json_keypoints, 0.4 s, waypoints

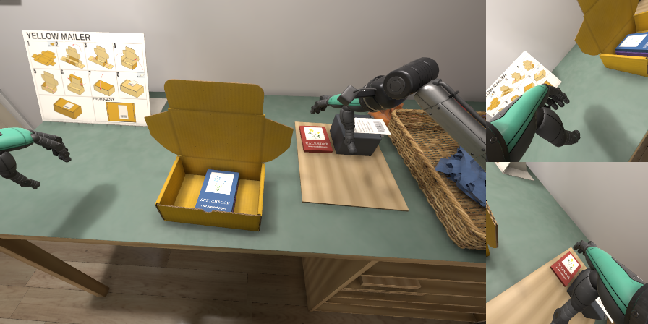R 574 -229 952, 0 2 -100, 95 32 0, 96, tips 15 -37 106, 21 130 107, 4 130 108, -12 131 104, -31 125 83. L 439 424 960, 14 -6 -99, -89 44 -15, 60, tips 15 -9 124, 21 -84 125, 4 -84 125, -13 -85 121, -27 -87 109. Base. Head 0 41. Camera 127 0 1320, 68 0 -73, 0 -100 0
{"right": {"points": [574.4, -232.1, 1072.0, 519.2, -248.1, 951.8, 628.9, -210.6, 952.3], "thumb": [15.4, -36.7, 106.0], "index": [21.2, 130.0, 107.0], "middle": [3.6, 130.2, 108.4], "ring": [-12.1, 130.6, 104.1], "little": [-30.8, 125.4, 82.9]}, "left": {"points": [423.1, 431.5, 1078.5, 404.1, 441.4, 953.9, 474.7, 406.6, 965.8], "thumb": [15.3, -9.3, 124.4], "index": [20.9, -83.8, 125.3], "middle": [4.2, -84.1, 125.1], "ring": [-12.6, -84.9, 121.4], "little": [-27.2, -86.6, 109.1]}, "base": [0.0, 0.0, 0.000], "head": [0.000, 0.721]}

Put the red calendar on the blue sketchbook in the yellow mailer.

{"right": {"points": [674.3, -238.6, 1060.0, 617.4, -234.5, 939.5, 733.4, -237.7, 940.5], "thumb": [15.4, -36.8, 105.9], "index": [21.1, 129.3, 107.5], "middle": [3.6, 130.3, 108.3], "ring": [-12.0, 130.6, 104.0], "little": [-30.5, 125.5, 82.7]}, "left": {"points": [423.4, 431.8, 1078.3, 404.2, 441.6, 953.7, 475.0, 406.6, 965.6], "thumb": [15.4, -9.3, 124.4], "middle": [4.1, -84.8, 125.2], "ring": [-12.6, -85.3, 121.4], "little": [-27.6, -86.9, 109.2]}}
